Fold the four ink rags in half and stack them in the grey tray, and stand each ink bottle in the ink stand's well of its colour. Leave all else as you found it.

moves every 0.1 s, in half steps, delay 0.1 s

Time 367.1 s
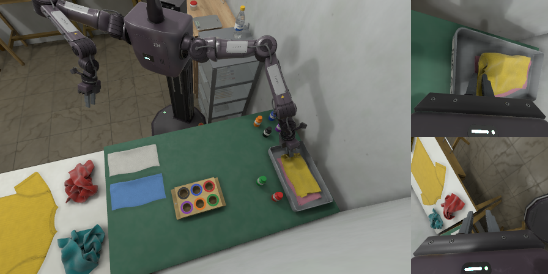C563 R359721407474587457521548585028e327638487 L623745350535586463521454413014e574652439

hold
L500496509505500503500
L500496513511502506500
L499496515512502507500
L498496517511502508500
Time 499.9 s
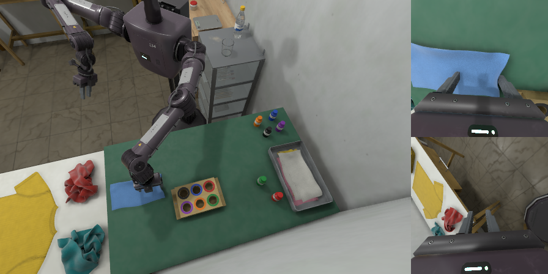C563 R348722421469587461532548581028e328639504 L444746307494600498597506524090e485663372

hold
L503500504500500500490
L504500505
hold
hold
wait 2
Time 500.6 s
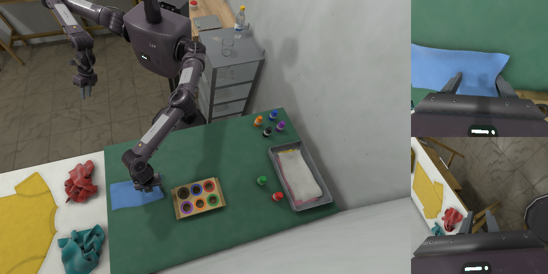C563 R348722421469587461532548581028e328639504 L444747307494600498597506524080e485663372

L504498505500500500490
L508500506
L511500506500500500490
L512500507
L512498507499500502490
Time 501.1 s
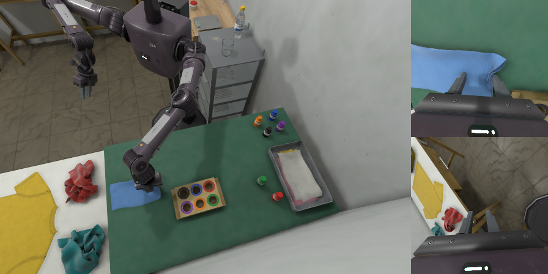C563 R348722421469587461532548581028e328639504 L446747307494600498597506524060e488662371

L512498507
L512500507500500500490
L512500507
L512500507500500500490
L512498507
